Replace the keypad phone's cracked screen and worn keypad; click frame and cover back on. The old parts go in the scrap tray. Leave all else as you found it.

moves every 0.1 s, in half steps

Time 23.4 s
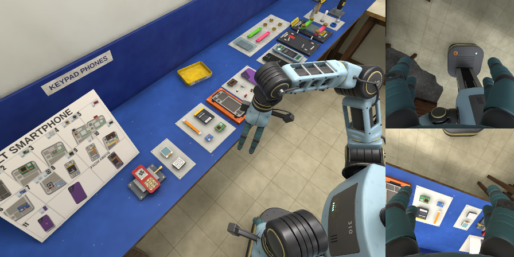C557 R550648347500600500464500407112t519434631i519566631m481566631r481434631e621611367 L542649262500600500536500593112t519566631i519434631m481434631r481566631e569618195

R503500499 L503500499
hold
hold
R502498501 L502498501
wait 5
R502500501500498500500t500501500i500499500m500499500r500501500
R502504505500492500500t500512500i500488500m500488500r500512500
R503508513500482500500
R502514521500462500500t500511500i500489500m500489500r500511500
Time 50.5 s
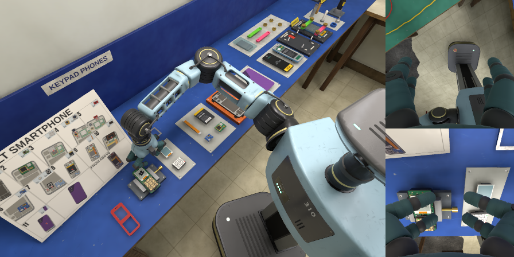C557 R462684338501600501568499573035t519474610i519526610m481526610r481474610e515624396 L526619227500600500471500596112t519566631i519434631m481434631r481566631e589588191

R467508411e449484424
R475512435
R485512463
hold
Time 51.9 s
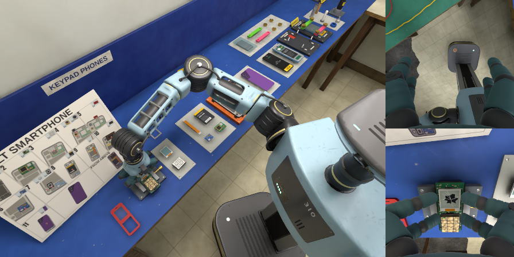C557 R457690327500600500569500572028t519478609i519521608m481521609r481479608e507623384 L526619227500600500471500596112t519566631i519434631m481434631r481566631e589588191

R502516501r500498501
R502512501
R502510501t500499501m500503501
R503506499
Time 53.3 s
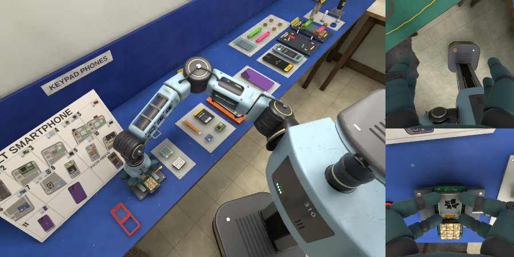C557 R457693327500600500569500572022t519481609i519519609m481520609r481481609e506624384 L526619227500600500471500596112t519566631i519434631m481434631r481566631e589588191

R502492501i500495498r500505498
R503484499t500504498i500494497m500494497
R504476502r500506497
R507468513t500505497i500493496m500493496r500507496
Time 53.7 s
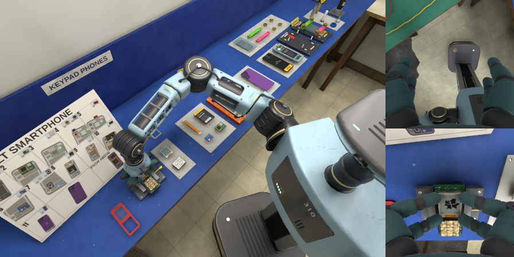C557 R458691327500600500569500572022t519481609i519520609m481520609r481481609e507623385 L526619227500600500471500596112t519566631i519434631m481434631r481566631e589588191

R511462531i500492495m500492496
R523466561500502500500t500506497i500491495r500508495
R533474589i500491494m500491495
R541486609501504498500t500506496i500490494m500490495r500509494
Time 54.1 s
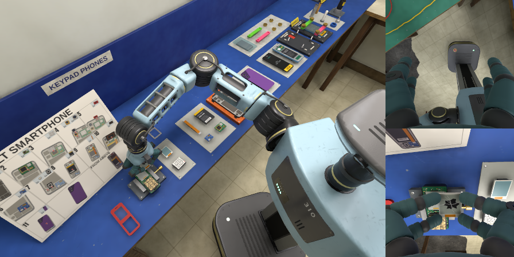C557 R461685336499600500570501572022t519481609i519520609m481520609r481481609e512623393 L526619227500600500471500596112t519566631i519434631m481434631r481566631e589588191

R544494617501504498500t500507496i500489493m500490494r500510494
R544500619501506498500m500489494
R544500619501506498500t500508495i500488492m500488493r500511493
R544500619501506498500
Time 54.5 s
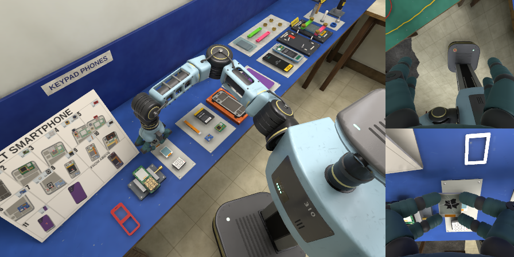C557 R467684355499600499572501570022t519481609i519520609m481520609r481481609e527629408 L526619227500600500471500596112t519566631i519434631m481434631r481566631e589588191

R544500619503508499500
R546500620503508499500
R546500620503506499500
R544500619501506498500e582552524
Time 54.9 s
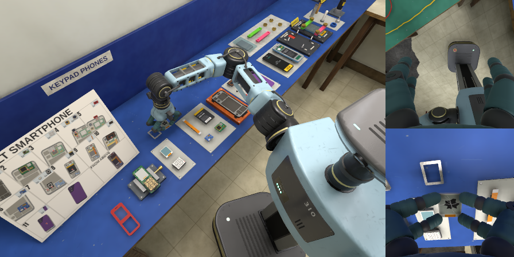C557 R475684376499600499575501567022t519481609i519520609m481520609r481481609e543638416 L526619228500600500471500596112t519566631i519434631m481434631r481566631e589588191

R544500619501506498500
R544500617501508498500
R545500618503508499500
R544500619503506499500e563518505
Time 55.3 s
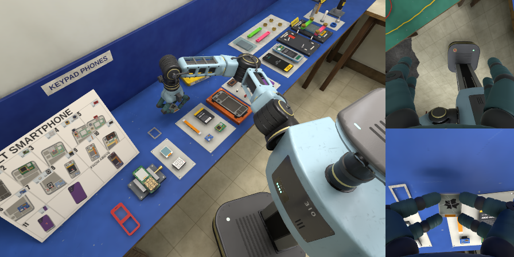C557 R484684401499600499578501563022t519481609i519520609m481520609r481481609e556647419 L526619228500600500471500596112t519566631i519434631m481434631r481566631e589588191

R546500620503506499500e558498505
R546498620503506499500e554482505
R544498619503508499500e546480503
R544498619503508499500e535478502
